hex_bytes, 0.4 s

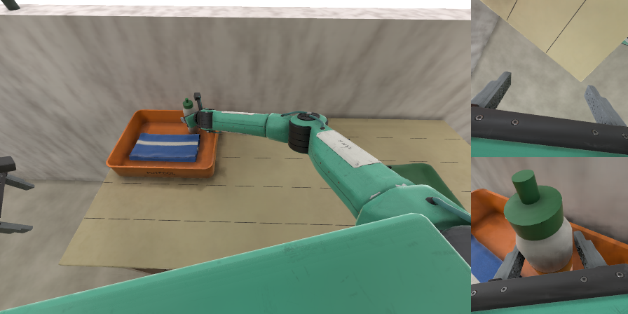R -219 564 691, -56 47 68, 78 1 63, 70. L -540 443 183, -2 99 17, 43 16 -89, 109. Base. Head -12 52. Camera 656, 0 79 61, 100 0 0

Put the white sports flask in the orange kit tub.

7FC7FF8028077F87FD418800800800800800800033800800800800800
